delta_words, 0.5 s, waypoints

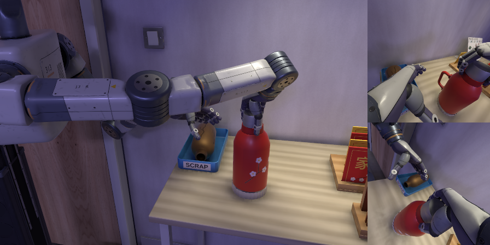R 182 420 846, 1 100 0, -23 0 97, 55, tips 16 12 124, 21 82 125, 4 83 125, -12 75 121, -28 78 110. L 63 463 920, 64 67 -38, -51 0 -86, 96, tips 15 26 114, 21 -120 115, 3 -121 117, -13 -122 112, -28 -117 93. Base. Camera 1430, -2 43 90, 100 5 0

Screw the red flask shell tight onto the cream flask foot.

R right 2 down 5 near 1 cw 20 close 15t502546486i499473494m501486498r501495499l500500500 L right 1t500500500m500500500r500500500l500499499 B500500500
